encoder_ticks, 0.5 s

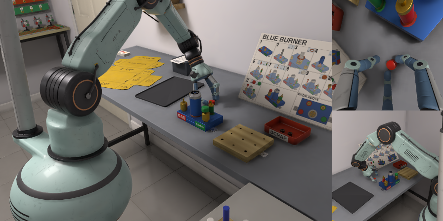R joints -5 43 86 -37 59 -50, 526 -78 888, -10 -52 -85, 15 83 -53, 41, tips 0 -28 147, 25 14 147, -25 14 147. Torso joints 276. Base. Camera -367 -664 1404, 64 61 -46, 65 -75 -9
1989,2542,3022,1625,2723,1475,41,0,-28,147,25,14,147,-25,14,147,276,0,0,2048

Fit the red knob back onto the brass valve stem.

2087,2477,3071,1896,2588,1208,40,0,-28,147,24,14,147,-25,14,147,276,0,0,2048
